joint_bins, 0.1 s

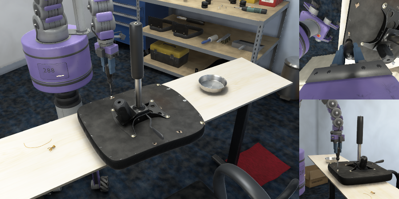R joints -39 9 -12 30 37 12 60, 333 302 215, 2 1 -100, 65 76 2, 29. Torso joints 105. Base. Camera 1474 411 826, -82 5 -57, 7 100 -1

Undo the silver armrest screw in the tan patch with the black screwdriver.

126 128 134 128 110 127 94 0 128 128 128 128
